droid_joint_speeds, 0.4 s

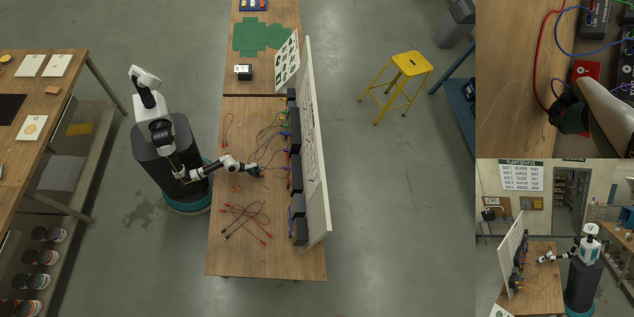R joints 1 20 105 -1 -47 -39, 508 -401 24, 41 -65 -64, 84 54 -1, 0, tips 11 41 124, 18 51 126, 6 45 62, -10 42 56, -22 42 51. Torso joints 324. Base. Camera 251 -1034 1562, 10 46 -88, 96 -29 -5

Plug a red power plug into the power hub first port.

[-0.30, -0.18, 0.31, -0.37, -0.09, 0.22, 1.00, 0.000, 0.000, 0.000, 0.000, 0.000, 0.000, 0.000, 0.000, 0.000, 0.001, 0.005, -0.003, 0.000, 0.000, 0.000, 0.000, 0.000, 0.000, 0.000]
